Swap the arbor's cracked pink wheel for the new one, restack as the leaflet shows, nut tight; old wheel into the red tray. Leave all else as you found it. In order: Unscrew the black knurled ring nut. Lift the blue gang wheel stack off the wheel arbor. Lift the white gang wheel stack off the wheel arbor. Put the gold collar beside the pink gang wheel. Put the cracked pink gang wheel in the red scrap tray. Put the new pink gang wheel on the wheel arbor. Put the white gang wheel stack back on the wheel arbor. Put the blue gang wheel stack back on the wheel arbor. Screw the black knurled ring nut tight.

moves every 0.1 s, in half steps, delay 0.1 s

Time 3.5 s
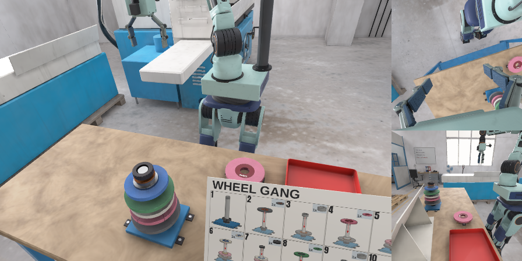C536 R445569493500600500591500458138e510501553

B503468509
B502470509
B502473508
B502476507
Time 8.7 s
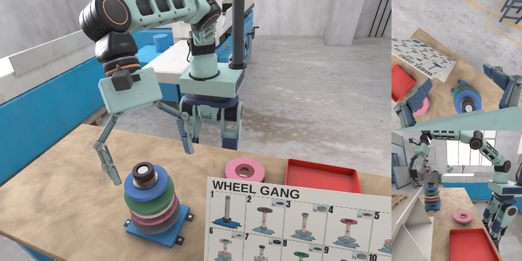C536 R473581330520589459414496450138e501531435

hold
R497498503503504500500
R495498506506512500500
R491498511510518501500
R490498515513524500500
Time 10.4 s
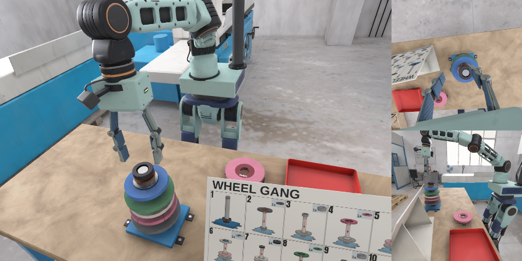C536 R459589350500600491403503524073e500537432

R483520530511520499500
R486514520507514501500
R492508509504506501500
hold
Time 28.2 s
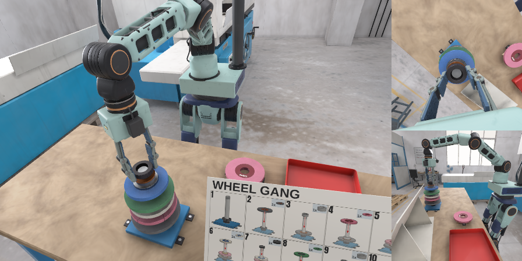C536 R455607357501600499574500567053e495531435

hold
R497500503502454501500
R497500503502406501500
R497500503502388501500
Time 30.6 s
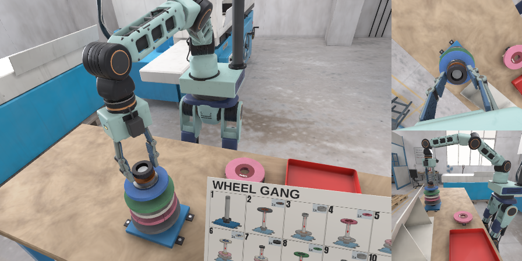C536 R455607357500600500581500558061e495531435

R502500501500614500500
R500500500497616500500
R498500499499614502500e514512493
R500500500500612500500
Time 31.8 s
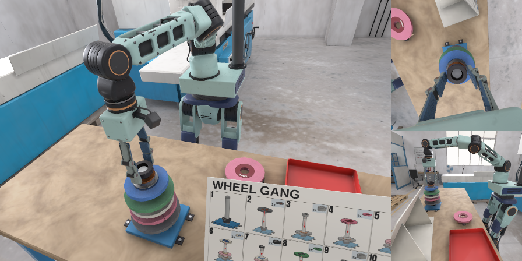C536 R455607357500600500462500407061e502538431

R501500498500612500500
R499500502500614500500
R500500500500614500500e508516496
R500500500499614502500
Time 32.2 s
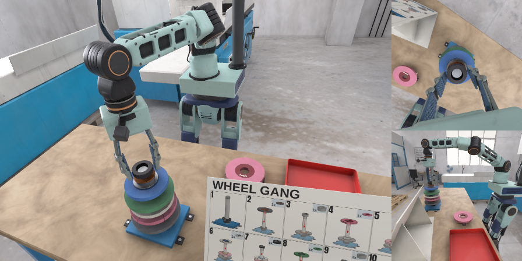C536 R455607357500600500405500469061e503541430

R500500500499606502487
R500500500498568499500
hold
hold
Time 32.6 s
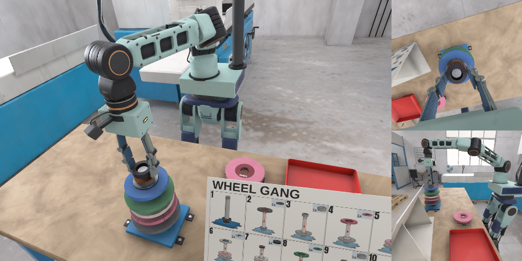C536 R455607357500600500408500539053e505543430

R500500500500492500500
R500500500500452500500
R500500500500410500500e497496500
R500500500502390501500
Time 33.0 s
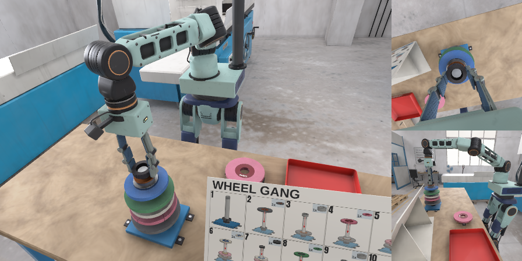C536 R455607357500600500403500526053e504542430

R500500500502386501500
R500500500502384501500
R500500500500384500500e496490505
R500500500500386500500
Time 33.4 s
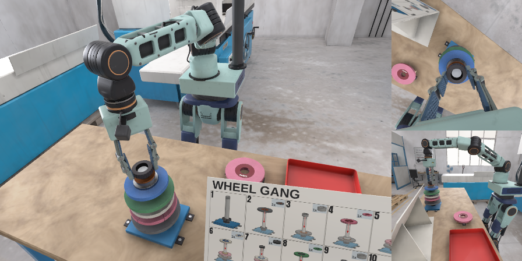C536 R455606357500600500416500445053e503540431

R500500500500384500500
R502500501500384500500
R502500501502394501500e497492503
R502502501500434500500
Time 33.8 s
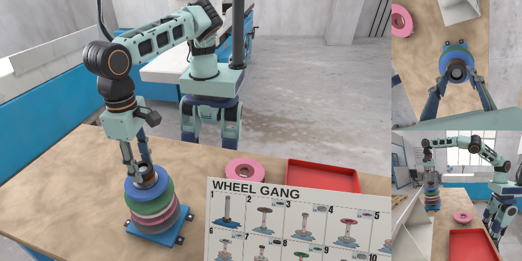C536 R455606357500600500477500403053e501537432

R502502501500476500500
hold
hold
R502502501501454498500
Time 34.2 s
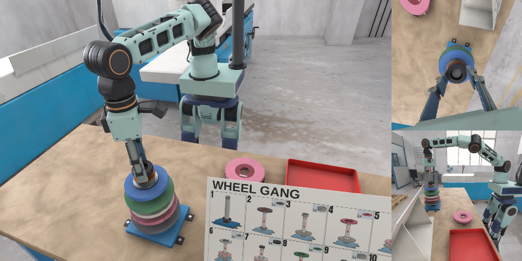C536 R455606357500600499517500402053e501537432

R502502501503406500500
R502502501503386500500
R500502503503386500500e492494504
R500502503502386501500
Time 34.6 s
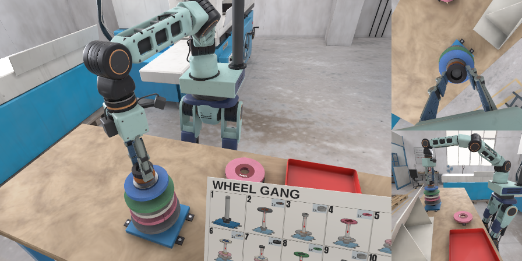C536 R455606357500600499567499426053e499535433

R500502503502386501500
R500502503503386503500
R500502503503386503500e490496502
R499502504503386503500
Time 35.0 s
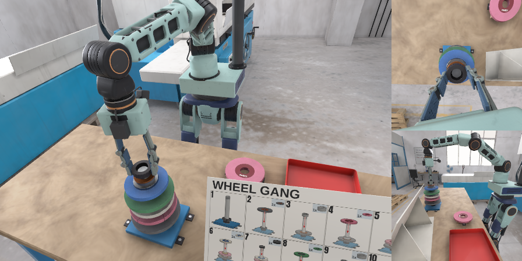C536 R455606357500600499600500502053e497532434

R499502504502386501500
R497502503502386501500
R497502503502386501500e490494505
R497502503502384501500
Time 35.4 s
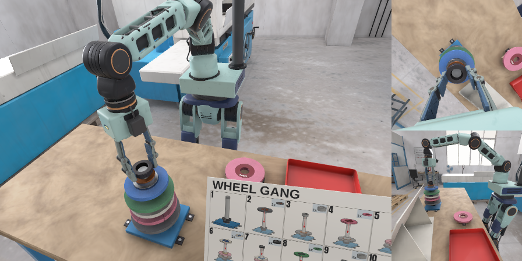C536 R455606357500600500564500577053e494530436

R497502503502384501500
R497502503502386501500
R497502503502386501500e489494504
R496502502503386500500
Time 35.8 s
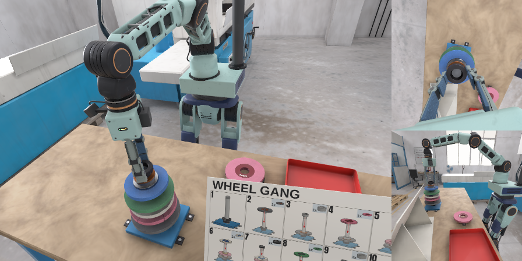C536 R456606357500600499483500598053e492528437

R496502502503392500510
R497502500502434501508
R499502502502478501500
hold
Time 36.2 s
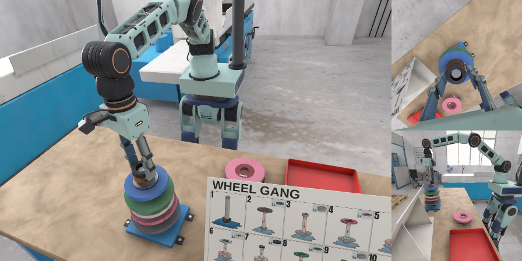C536 R455606357500600500423500564061e489528438

R500500500500508500500
R498500499500546500500
R500500500500586500500
R503500500500604500500e519508493
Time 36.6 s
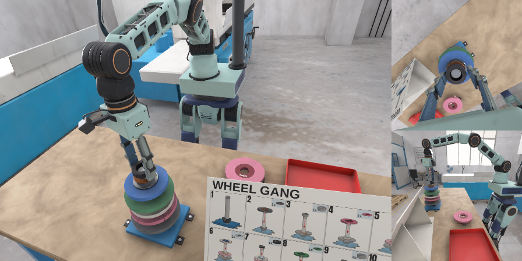C536 R455606357500600500431500573061e489528438

R500500500500606500500
R500500500499608502500
R500500500497608500500
R500500500498608499500e516510493
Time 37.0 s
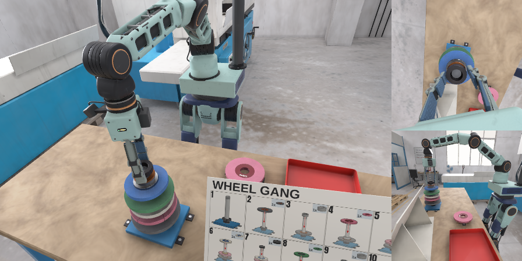C536 R455606357500600500504500600061e493529436

R498498499500606500500
R501500498500606500500
R501500498500600500460
R499500502500562500460
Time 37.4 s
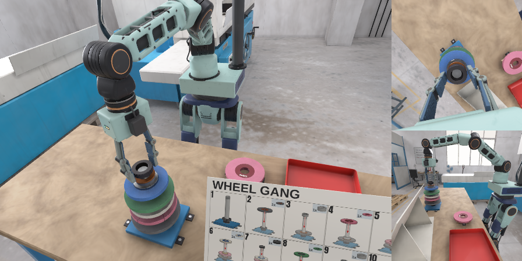C536 R455606357500600500575500566061e496531435

R500502500500522500460
R500500500500504500460
R500500500500500500490
R500500500500500500490
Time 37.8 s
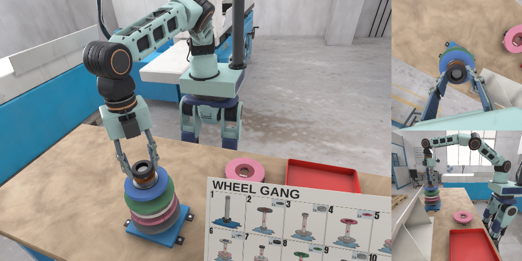C536 R455606357500600500590500543053e496532435

R500500500500492500490
R500500500500454500500
R499500502500414500500
R499500502500396500500e492494504
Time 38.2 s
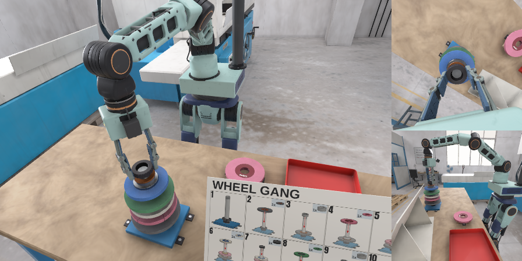C536 R455606357500600500583500555052e496531435

R499500502500392500500
R500500500502392501500
R502500501502392501500
R500500503502394501500
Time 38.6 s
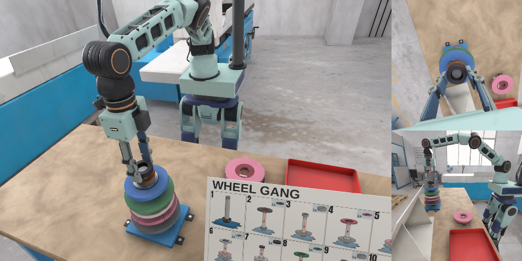C536 R455606357500600500518500598052e493530436

R500500503503392500500e489496504
R500500503503392500500
R500500503503400500500
R500498503502440501500
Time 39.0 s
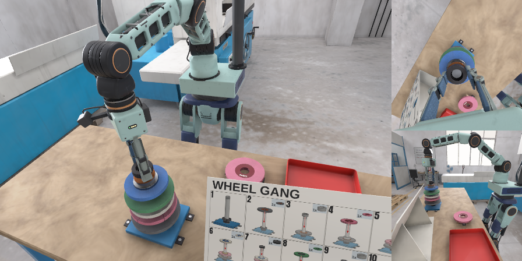C536 R455606357500600499450501587052e490528438

R500496503500480500500
R500494503
hold
hold
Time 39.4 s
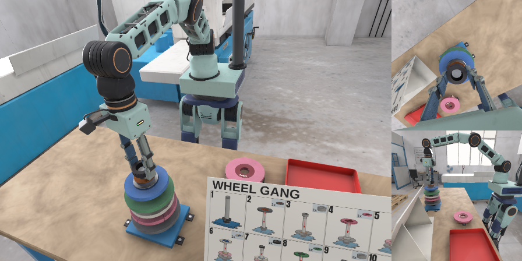C536 R455606357500600499422500562052e489527438

hold
R500500503
R500504503502500501540
R500504503502500501540
R499502502501502498540
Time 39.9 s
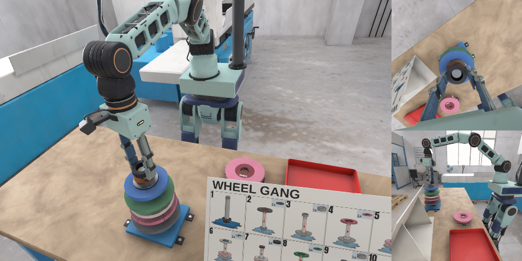C536 R455606357500600500421500562055e489527438

R500500500500502500537
R500500500500500500500
hold
R500502500500506500540
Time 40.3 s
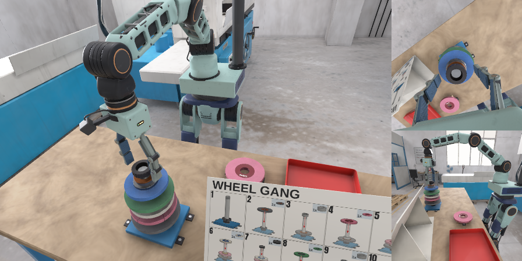C536 R455606357500600500421500562096e489527438

R500510500500540500540
R500516500500576500536
R501524498500600500500e519514490
R498528499500610500500e523518488
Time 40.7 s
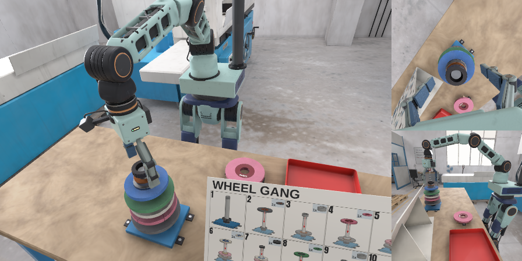C536 R455609357500600500450500587133e490528437

R500532500498616499500e520516488
R500532500500616500500e519518490
R500528500499614502500e519514490
R500526500499614502500e519514490
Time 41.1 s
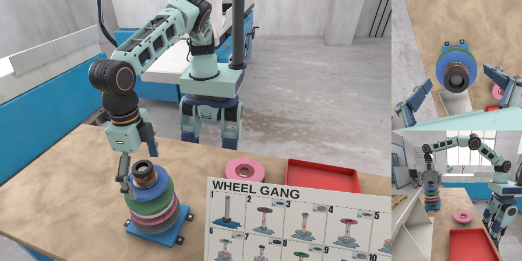C536 R455615357500600500524500597138e494532435

R500524500500610500500e516518490
R498518499498600499500e513518490
R500514500500574500500
R500508500500546500460
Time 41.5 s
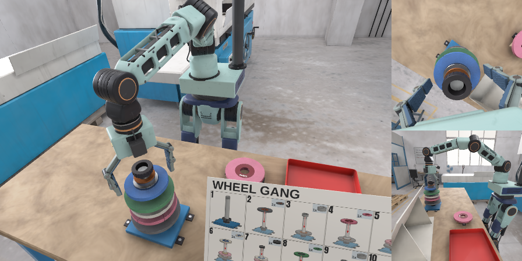C536 R455620357500600500587500549138e498536433

R500504500500522500460
R500500500500506500460
R500500500500500500460
R500500500500500500460
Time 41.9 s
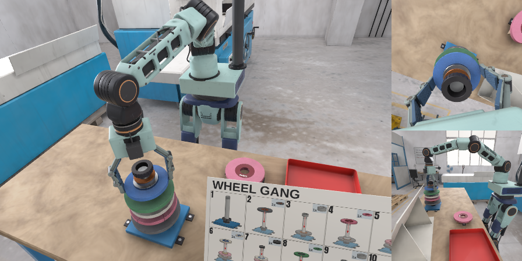C536 R455621357500600500596500528119e499537432

R500500500500500500490
R500498500500500500490
R500492500500498500490
R500482500
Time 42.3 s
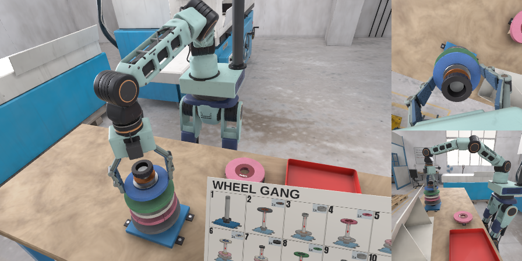C536 R455621357500600500596500528118e499537432

R500472500
R500470500
R500468500
R499466502
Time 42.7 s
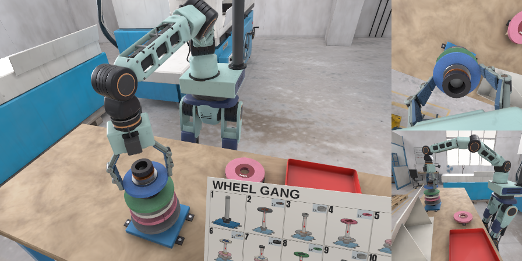C536 R455617357500600501596500529118e498536433

R500464500
R500466500499502502500
R500460500500508500500
R500452503500514500500
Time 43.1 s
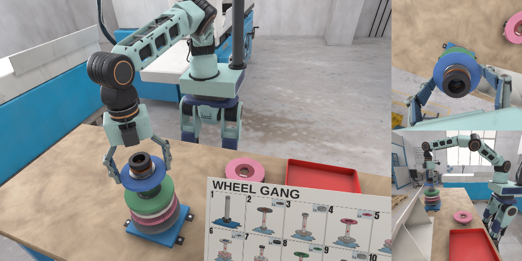C536 R455610357500600500596500528118e498534434

R497452503498524499500
R492458506498536499500
R465464517500550500500
R440470528500562500500e482498503
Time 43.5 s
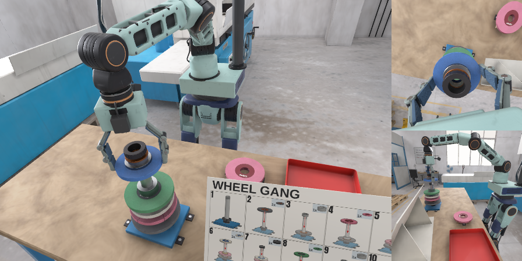C536 R454603358500600500599500510118e496532435

R432480534500568500500e480500502
R436494532500568500500
R446508527500566500500
R448522527499568502500
